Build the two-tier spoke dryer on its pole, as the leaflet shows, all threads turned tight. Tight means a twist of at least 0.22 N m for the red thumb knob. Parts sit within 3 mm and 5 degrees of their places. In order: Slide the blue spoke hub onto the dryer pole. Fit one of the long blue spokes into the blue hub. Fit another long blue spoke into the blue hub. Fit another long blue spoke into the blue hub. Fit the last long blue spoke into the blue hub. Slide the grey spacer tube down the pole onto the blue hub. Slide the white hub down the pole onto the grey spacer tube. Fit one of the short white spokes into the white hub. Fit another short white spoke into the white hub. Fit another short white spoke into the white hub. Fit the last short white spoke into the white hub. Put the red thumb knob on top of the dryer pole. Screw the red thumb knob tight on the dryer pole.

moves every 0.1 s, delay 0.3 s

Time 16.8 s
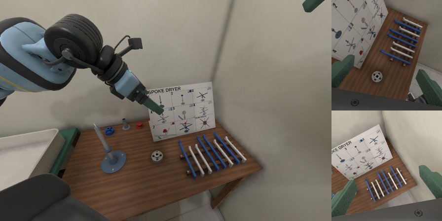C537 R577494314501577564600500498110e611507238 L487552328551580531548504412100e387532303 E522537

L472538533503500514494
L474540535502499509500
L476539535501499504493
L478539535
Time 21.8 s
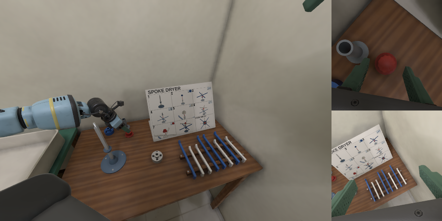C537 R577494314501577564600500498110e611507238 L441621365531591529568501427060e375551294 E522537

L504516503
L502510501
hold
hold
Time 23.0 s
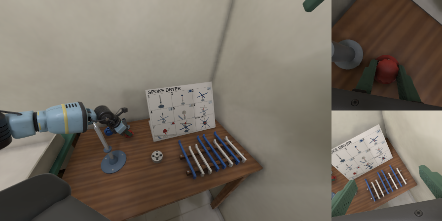C537 R577494314501577564600500498110e611507238 L443633367530591528568500427034e379555297 E522537

L500493500
L500485500500500501500
L499475501
L499466501501500502500
L499458500502500503500
L500453500501499503500
L499451501e497486497
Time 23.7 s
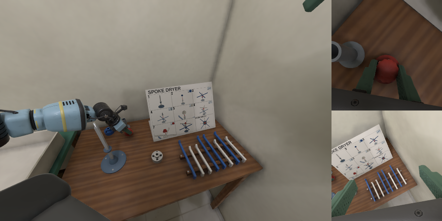C537 R577494314501577564600500498110e611507238 L442625367529591528568501427034e377552296 E522537

L500453501500500500500e497487497
L501461500499501498500e498489498
L501472499498501497500
L501484500499501497500
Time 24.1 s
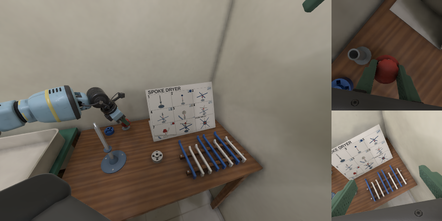C537 R577494314501577564600500498110e611507238 L442607367526592530569504427034e376549295 E522537

hold
L500500500
hold
hold
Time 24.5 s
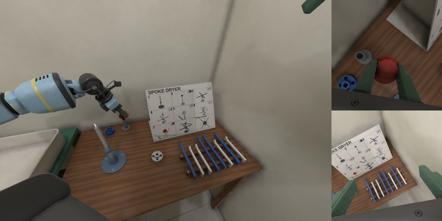C537 R577494314501577564600500497110e611507238 L443594367530591528567500426034e375546294 E522537

B499500506
B498501515
B497502526
B496503536
B495503546
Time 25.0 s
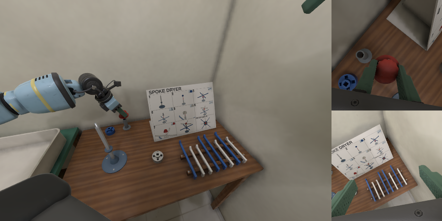C537 R577494314501577564600501498110e611507238 L443594367530591528567501426034e375546294 E522537

B495503555
B494504562
B493505568
B492505573
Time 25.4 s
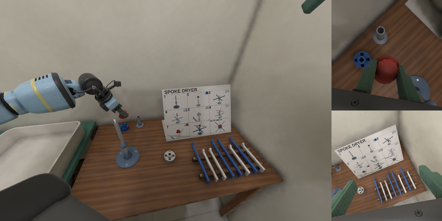C537 R577494314501577564600500498110e612507236 L443594367530591528567501426034e378546297 E522537

B491505576
B491505578
B491505578
B492504577
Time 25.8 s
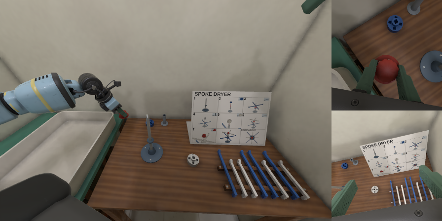C537 R577494314501577564600500498110e611507238 L443594367530591528567500426034e375546294 E522537

B492504575
B492505570
B493505564
B494504558
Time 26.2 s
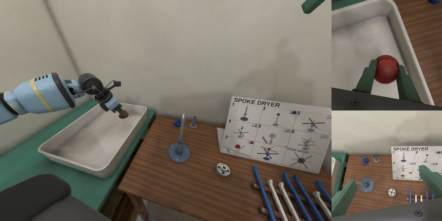C537 R577494314501577564600500497110e611507238 L443594367530591528567500426034e375546294 E522537

B495503550
B495502541
B496502531
B498502520
